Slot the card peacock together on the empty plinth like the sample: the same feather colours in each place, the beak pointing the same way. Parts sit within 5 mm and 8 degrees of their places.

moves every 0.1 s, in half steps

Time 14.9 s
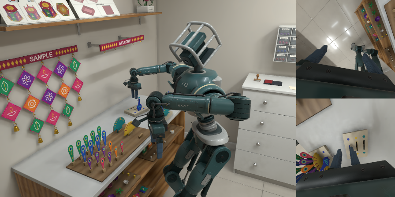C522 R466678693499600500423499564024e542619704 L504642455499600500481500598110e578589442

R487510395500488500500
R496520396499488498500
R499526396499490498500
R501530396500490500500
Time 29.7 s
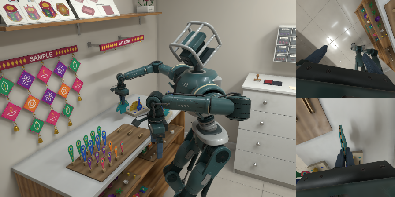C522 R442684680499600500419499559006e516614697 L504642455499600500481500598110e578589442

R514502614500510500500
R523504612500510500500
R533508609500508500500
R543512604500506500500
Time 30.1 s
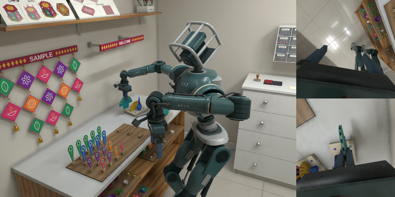C522 R447684707499600500424499565006e521615699 L504642455499600500481500598110e578589442

R552516594500506500500
R553518578
R537524550
R520530522
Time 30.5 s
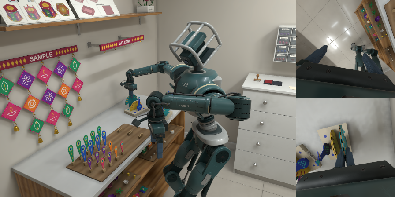C522 R457689723499600499426500567006e528616701 L504642455499600500481500598110e578589442

R508522507
hold
R500500500
hold
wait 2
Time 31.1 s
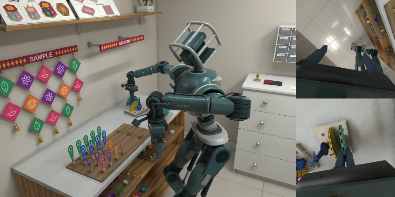C522 R458691724499600500426499567006e528617701 L504642455499600500481500598110e578589442

R502502499
R502506499
R503510500
R500512500
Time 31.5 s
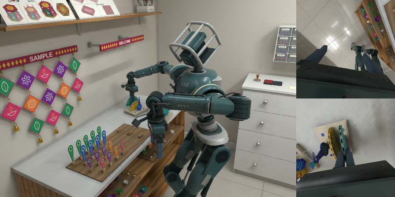C522 R458693724499600500426499567006e528617701 L504642455499600500481500598110e578589442

R500512500
R500512500
R500510500
R500510500
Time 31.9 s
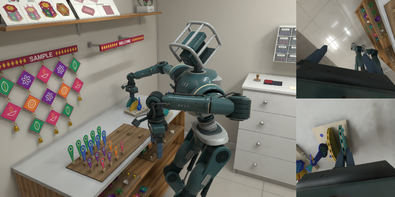C522 R458695724499600500426499567006e527617701 L504642455499600500481500598110e578589442

R500512500
R500512500
R500508500
R500506500500500500518
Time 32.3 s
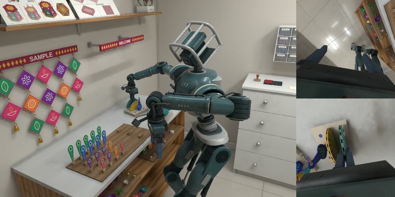C522 R458697724499600500426499567008e526617701 L504642455499600500481500598110e578589442

hold
hold
hold
hold
hold
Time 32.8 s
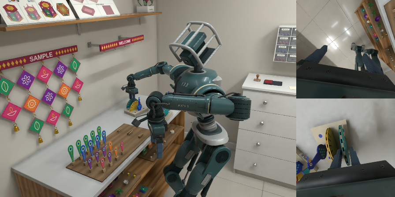C522 R458698724499600500426499567024e526617701 L504642455499600500481500598110e578589442

R497476497
R491450492
R476434473504498499500
R460434450506496495500
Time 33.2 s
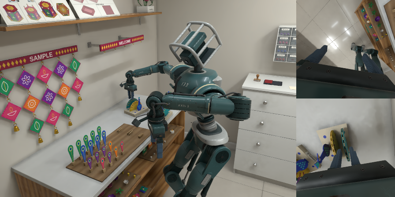C522 R456689722499600501426499567024e527616701 L504642455499600500481500598110e578589442

R457446424508496494500
R466462407506496495500
R480476398506496495500
R486484393506496495500
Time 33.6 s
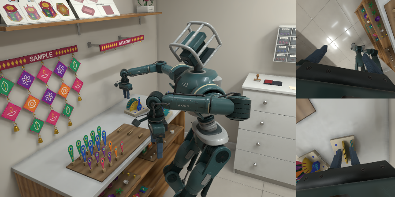C522 R448680701503600506423498564024e522615699 L504642455499600500481500598110e578589442

R491492392505496496500
R494496390503496497500
R499500390505496496500e468492485 Le500500500
R502502391505496496500e461490480
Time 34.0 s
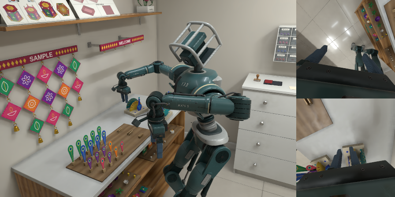C522 R447679681505599510422498562024e517615697 L504642455499600500481500598110e578589442

R504504389503498497500
R505506391502498496500
R506506393502498496500
R506508390503496497500
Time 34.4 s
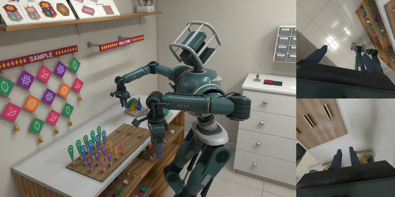C522 R449680655507599513420498561024e507614692 L504642455499600500481500598110e578589442

R508510391503496497500
R508510391503498497500
R508508391505498496500e438496442
R508508391505496496500e437498435
